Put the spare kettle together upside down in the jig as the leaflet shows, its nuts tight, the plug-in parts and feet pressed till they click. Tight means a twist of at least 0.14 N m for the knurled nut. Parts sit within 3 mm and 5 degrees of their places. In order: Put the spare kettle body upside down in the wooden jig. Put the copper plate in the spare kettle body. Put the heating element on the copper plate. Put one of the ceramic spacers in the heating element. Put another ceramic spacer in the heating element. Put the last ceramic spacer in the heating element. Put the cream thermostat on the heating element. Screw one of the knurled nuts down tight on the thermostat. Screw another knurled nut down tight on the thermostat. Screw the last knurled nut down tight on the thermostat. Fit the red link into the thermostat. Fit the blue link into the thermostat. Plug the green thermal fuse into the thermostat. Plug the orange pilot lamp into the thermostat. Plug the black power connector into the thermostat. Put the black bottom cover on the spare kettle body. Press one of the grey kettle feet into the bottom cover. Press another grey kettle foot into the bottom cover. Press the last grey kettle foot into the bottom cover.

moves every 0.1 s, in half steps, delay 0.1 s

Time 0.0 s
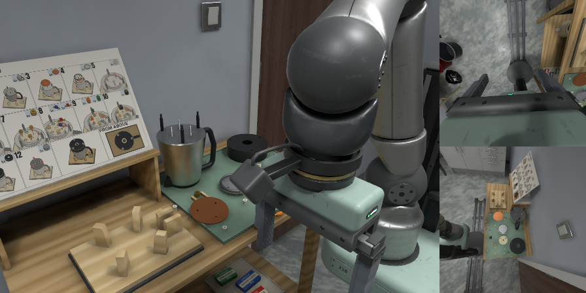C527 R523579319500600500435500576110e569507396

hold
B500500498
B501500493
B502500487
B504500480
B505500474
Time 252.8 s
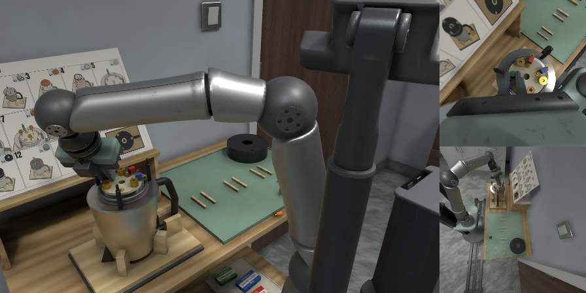C527 R439603410505585553599500490011e526551377

R500506500
R500500500
R500496500
hold
hold
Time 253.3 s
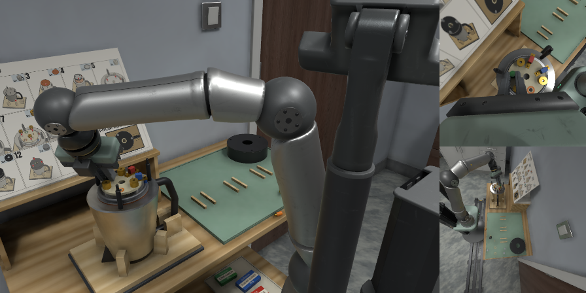C527 R439603410506586551599499490011e526551377

R501496498500500500522
hold
hold
hold
R500494497
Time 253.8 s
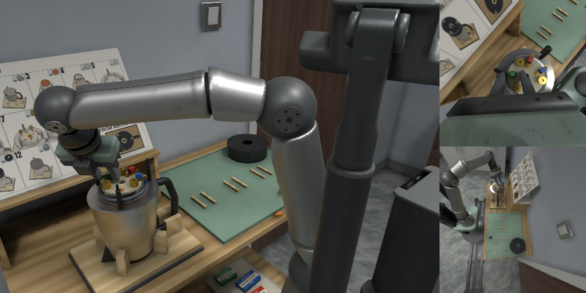C527 R439602410506586551599499490033e526551378

R498480493
R501462498498498499500
R508446515494492500500
R519458548487488502500
R530490584482482500500
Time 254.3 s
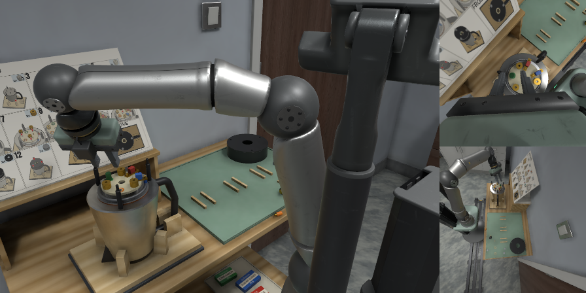C527 R441592414503588547600500495033e529550379

R533516608479480500500
R535522612479480500500
R538522612480478499500
R542524610479478497500
R551530603479478497500
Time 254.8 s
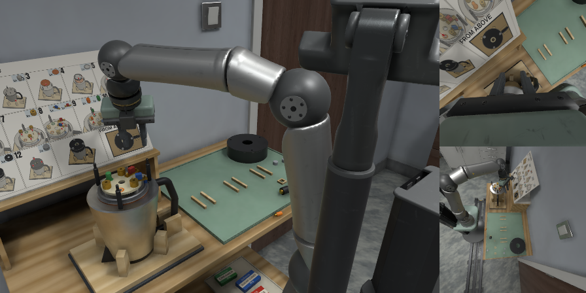C527 R451598445496596527599499516033e533550386

R563536592479478497500
R581542575478478494500
R593546554481480494500
R604550529484482494500
R610552505487486494500
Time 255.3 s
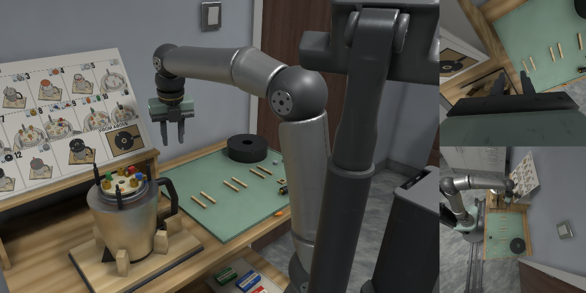C527 R475610463497600508594500535033e536549390

R611552488488488495500
R610550474491490495500
R610550468493492496500
R609548465493492496500
R609548465493492496500
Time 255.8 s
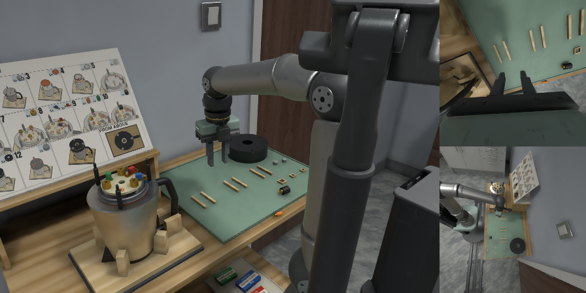C527 R505624456500600499590501544033e554548383

R609550465491492495500e563506473
R608550467491492495500
R607550465492492493500
R600552467494492495500
R583558474494492495500
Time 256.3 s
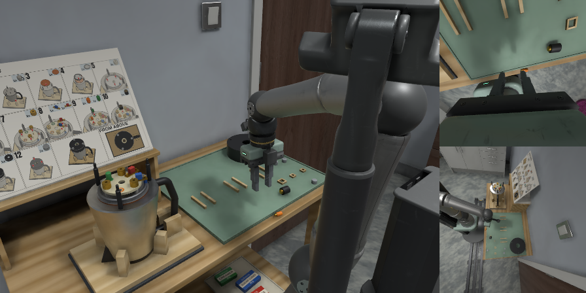C527 R535639446504600492586501551033e570550374

R557554483
R528542492498498499500
R508526497
R500512500
hold
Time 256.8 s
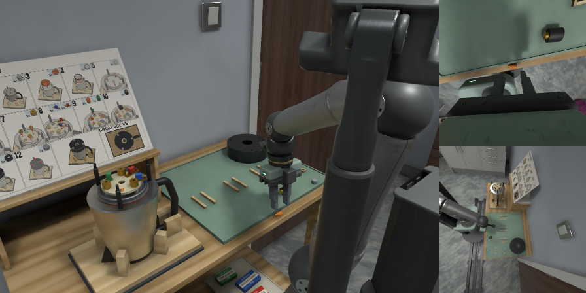C527 R543649444506599490585501553033e569550374

hold
hold
R500508500500502500500
R498518499
R498530499498504499500
R500536500
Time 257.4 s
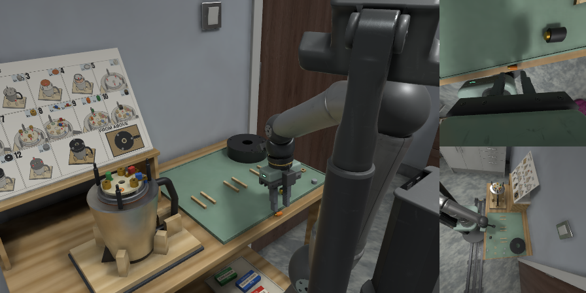C527 R543652444506599490586500552033e566549376

R500530500501502498500
R500518500
R500508500
hold
R500500500
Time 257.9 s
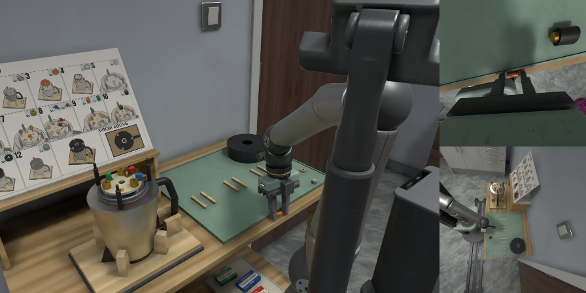C527 R543657444506599490586500550033e563549379

hold
R500500500500500500467
hold
hold
hold
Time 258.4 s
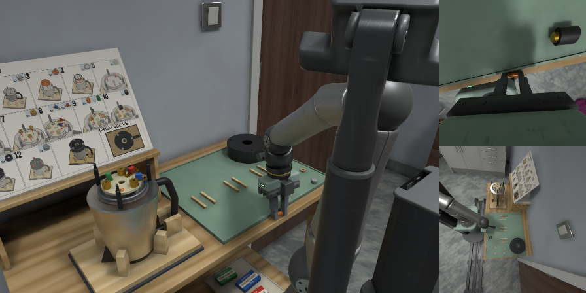C527 R543658444506599490586500551023e563549379

R500498500
R500486500
R499470504
R496448517
R489438538
R478458571500498500500
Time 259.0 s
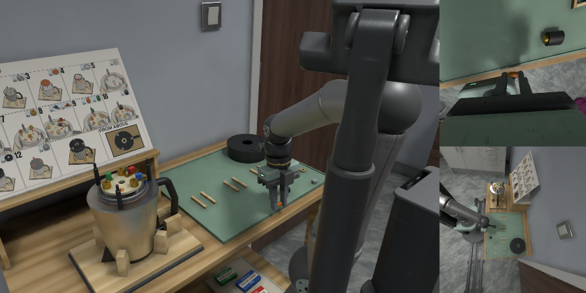C527 R542647448506599490586500550023e565549377

R468490602
R463508613500498500500
R468514604
R479534570502498501500
R492550530
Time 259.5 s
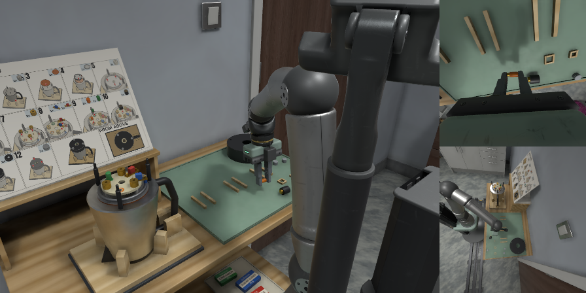C527 R533649473506599489585500552023e536551399

R501540508
R500524503
R500512500
hold
hold
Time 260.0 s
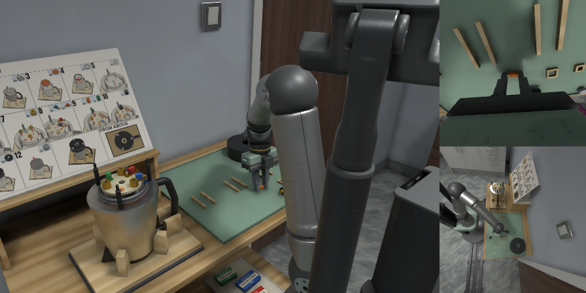C527 R533655475506599490585500552023e533552402

hold
R500500500500500500511
hold
hold
hold
R500492500
